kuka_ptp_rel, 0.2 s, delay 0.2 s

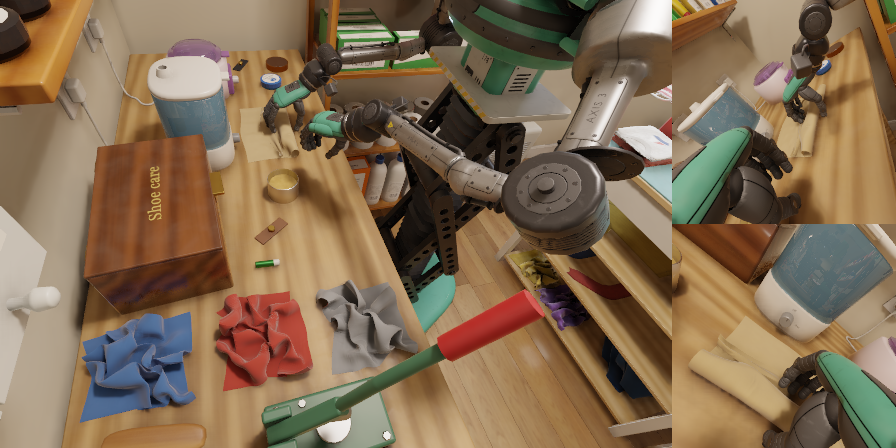R joints -18 15 -5 109 7 -48 8, 394 -228 19, 8 -1 -100, 99 6 8, 51, tips 14 14 125, 21 80 125, 4 80 125, -13 81 122, -28 83 109. L joints 45 46 -90 119 13 -34 44, 329 -24 102, 14 -19 -97, -56 79 -24, 24, tips 15 -27 125, 21 -67 126, 4 -67 125, -13 -67 122, -27 -69 109. Torso joints 440. Base. Camera 492 596 614, -21 -59 -78, -97 22 10

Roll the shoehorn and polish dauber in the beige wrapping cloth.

R: PTP_REL {A1 0.04, A2 -0.01, A3 -0.02, A4 -0.07, A5 0.00, A6 0.02, A7 0.00}
R: GRIP(41.3)
R: SET_thumb({thumb_x 0.4, thumb_y 2.7, thumb_z 0.0})
R: SET_index({index_x 0.0, index_y -2.6, index_z 0.0})
R: SET_middle({middle_x 0.0, middle_y -2.6, middle_z 0.0})
R: SET_ring({ring_x 0.0, ring_y -2.4, ring_z 0.0})
R: SET_little({little_x 0.0, little_y -2.0, little_z 0.0})
L: GRIP(24.0)
